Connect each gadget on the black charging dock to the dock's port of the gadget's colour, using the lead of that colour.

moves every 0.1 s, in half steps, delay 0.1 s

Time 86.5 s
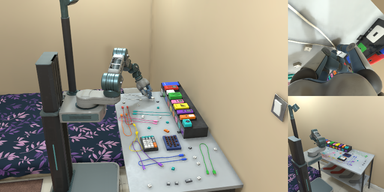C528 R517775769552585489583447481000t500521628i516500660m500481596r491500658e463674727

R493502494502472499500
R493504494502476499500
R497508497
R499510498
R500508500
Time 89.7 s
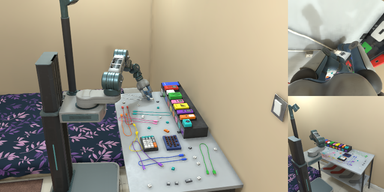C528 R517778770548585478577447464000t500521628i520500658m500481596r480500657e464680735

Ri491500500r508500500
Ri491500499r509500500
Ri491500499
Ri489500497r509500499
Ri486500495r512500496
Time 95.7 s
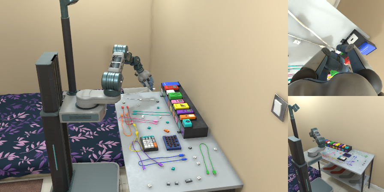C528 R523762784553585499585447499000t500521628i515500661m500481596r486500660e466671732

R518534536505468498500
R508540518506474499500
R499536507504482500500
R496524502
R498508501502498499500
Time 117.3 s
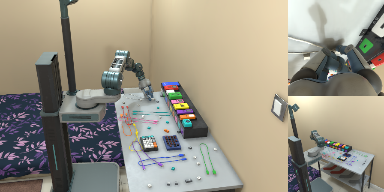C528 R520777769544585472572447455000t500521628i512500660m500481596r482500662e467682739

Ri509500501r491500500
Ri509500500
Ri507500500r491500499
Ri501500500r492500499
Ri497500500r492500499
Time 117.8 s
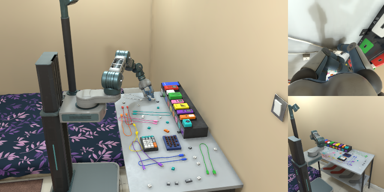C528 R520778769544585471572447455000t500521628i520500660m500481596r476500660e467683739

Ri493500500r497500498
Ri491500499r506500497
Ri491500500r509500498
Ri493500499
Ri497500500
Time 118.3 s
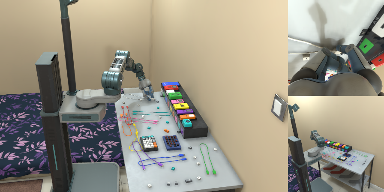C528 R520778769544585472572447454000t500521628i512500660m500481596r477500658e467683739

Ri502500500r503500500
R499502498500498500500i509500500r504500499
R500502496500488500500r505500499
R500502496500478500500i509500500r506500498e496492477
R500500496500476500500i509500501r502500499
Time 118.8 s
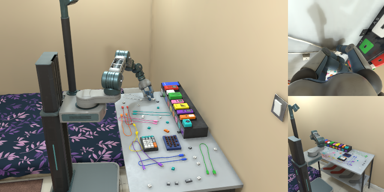C528 R520778769546585474574447459000t500521628i516500660m500481596r481500657e466681736

R500500496500478500500i507500502r499500500
R499500498500486500500i504500503r497500501
Ri496500501
Ri491500500
hold
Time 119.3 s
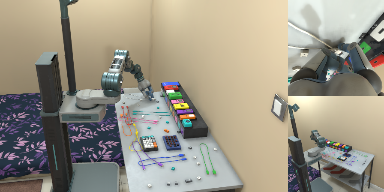C528 R520778769549585481579447469000t500521628i520500661m500481596r481500657e466679733

Ri498500497r508500500
Ri487500494
Ri487500493r509500500
Ri481500490r509500500
Ri481500490r509500500
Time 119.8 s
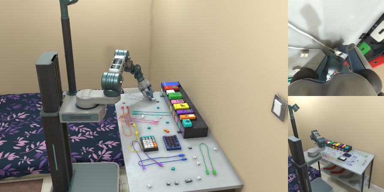C528 R520778769549585480579447469000t500521628i514500659m500481596r483500660e466679733

Ri481500490r511500498
Ri481500489r513500496
hold
hold
hold
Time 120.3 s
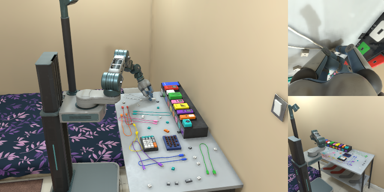C528 R520777769549585481579447469000t500521628i511500658m500481596r481500663e465679733

Ri509500500r491500500
hold
hold
Ri509500500r491500500
Ri503500500r491500499
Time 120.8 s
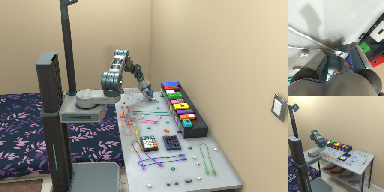C528 R520778769549585480579447469000t500521628i518500658m500481596r478500661e466679733

Ri501500500r492500499
Ri498500501r492500499
Rr498500498
Rr501500497
Ri499500500r502500498
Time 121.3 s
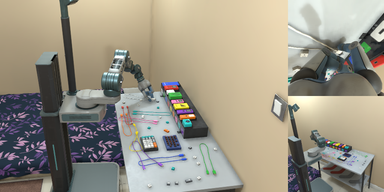C528 R520778768549585480579447469000t500521628i520500659m500481596r471500659e466680733

Ri500500499
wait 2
R502492499
R502484499
R501480497
R502482499
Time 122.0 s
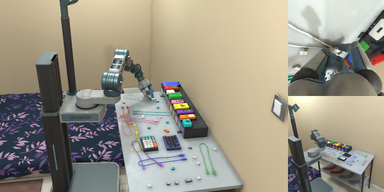C528 R520775768549585480579447469000t500521628i520500658m500481596r472500658e466678732

R502490499
hold
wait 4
Rr506500500
Rr507500500
Rr507500500
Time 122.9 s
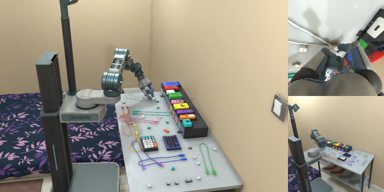C528 R521774768549585480579447469000t500521628i520500658m500481596r473500658e466677732

hold
hold
hold
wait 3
R502506499500492500500
R501514497500486500500
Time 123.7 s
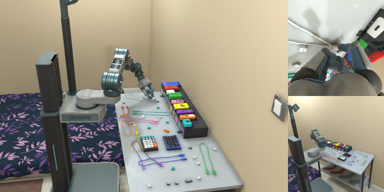C528 R521774768549585481579447469000t500521628i520500658m500481596r480500658e466677731

R501518497500482500500
R499518498501484502500
R501510497501490502500
hold
R500500500
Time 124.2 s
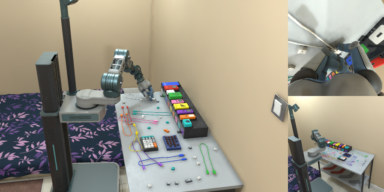C528 R521778768551585487583448479000t500521628i520500658m500481596r480500658e466677729

hold
Ri491500500r508500500
hold
Rr509500500
Ri490500498r509500499
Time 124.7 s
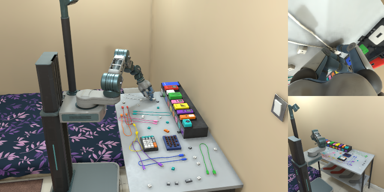C528 R521778768551585487583448479000t500521628i515500659m500481596r483500659e466677729

Ri489500497r509500499
Ri488500496r510500498
Ri485500494r513500496
Ri482500491r515500494
Ri481500490
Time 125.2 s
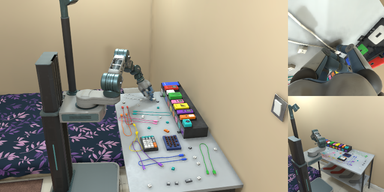C528 R521777768551585487583448479000t500521628i514500661m500481596r484500662e466677729

hold
hold
R502498499
R502490499
R502486499
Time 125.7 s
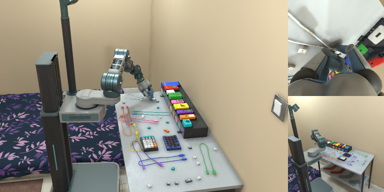C528 R521777768551585487583448479000t500521628i513500660m500481596r483500662e466676729

R500486500
hold
R500498500
hold
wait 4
R498482501
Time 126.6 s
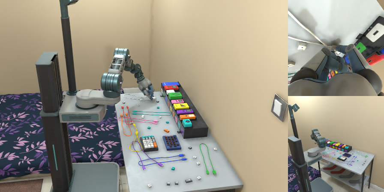C528 R521775768551585487583448479000t500521628i513500660m500481596r483500662e466675728

R497464503500498500500
R494454511499492498500
R492454521499484498500e489476490
R498458540499476498500e491486491
R512466556500472500500
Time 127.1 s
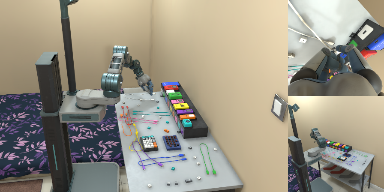C528 R520764773553585493584447488000t500521628i513500660m500481596r483500662e464670726

R525484570500468500500
R534502575499468498500
R525522565495472498500
R513538549493478499500
R503540531493484499500
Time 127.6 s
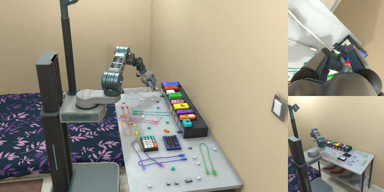C528 R526766790553585503584447512000t500521628i513500660m500481596r483500662e467675734

R498532514495490498500
R495518504
hold
R500500500500500500500
hold
hold
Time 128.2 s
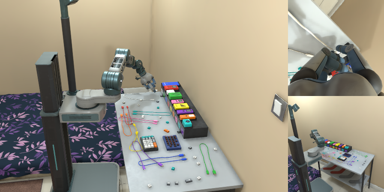C528 R526771792554584503583447517000t500521628i513500660m500481596r483500662e467679737

hold
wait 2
R512502501499498498500
R521506502499496498500
R526508504501494497500
R525506502501494497500
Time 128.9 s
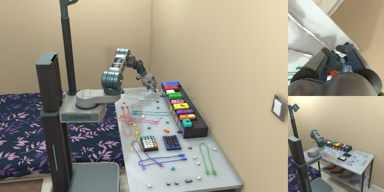C528 R528772793554584504582446519000t500521628i513500660m500481596r483500662e469680737

R521504502
R514502502500498500500
R510500502
R510500502
R510500502
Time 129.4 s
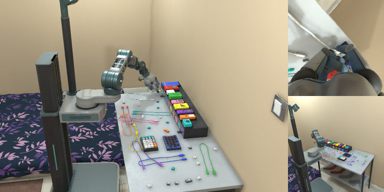C528 R533772793555583505581445521000t500521628i513500660m500481596r483500662e471681738

R509500500
hold
hold
hold
R504504500502500490500
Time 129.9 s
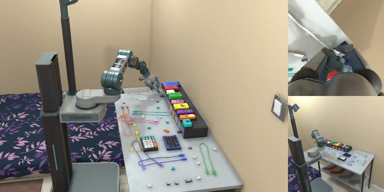C528 R534772793555584505581446521000t500521628i512500660m500481596r483500662e471681738

R504506500504500485500
R504504500503500488500
R507500501501500497500
R510494502498500514500
R512488501496500526500
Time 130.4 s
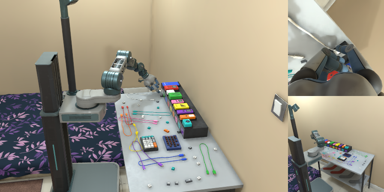C528 R533773793559581506578441521000t500521628i512500659m500481596r483500662e471682738

R512490501497500519500
hold
R504504500502500486500
R504510500506500473500
R504508500505500478500
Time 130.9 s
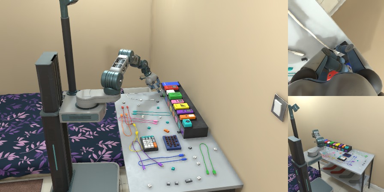C528 R534772794555583505581445521000t500521628i512500659m500481596r483500662e471682738

R507502501503500492500
R512494501499502512500
R516488502495502524500
R516490502497500519500
R513496501
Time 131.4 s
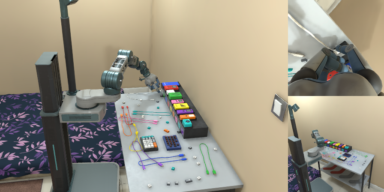C528 R534772794551586504584449521000t500521628i512500659m500481596r482500662e473680738

R511504500502500490500
R511508500505500478500
R504508500503500481500e482518499
hold
R504500500501500497500
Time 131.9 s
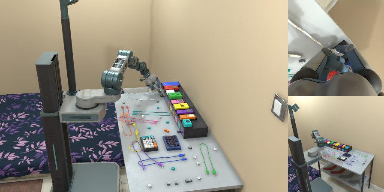C528 R536773794558581505579442521000t500521628i512500659m500481596r482500662e471683738

hold
R502500499
hold
hold
hold
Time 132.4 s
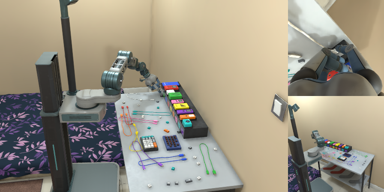C528 R536773794559580506578441520000t500521628i512500659m500481596r482500663e471683738

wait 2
Ri508500500r501500498
Rr491500500
Ri509500500
Ri508500500r491500500
Ri503500500r495500499
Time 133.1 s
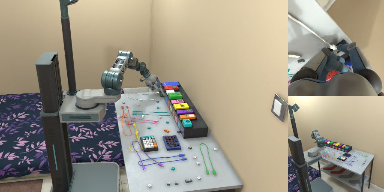C528 R536773794559580506578441520000t500521628i519500659m500481596r476500662e471683738

Ri500500499r501500497
Rr505500497
Rr507500496
Ri499500499
hold
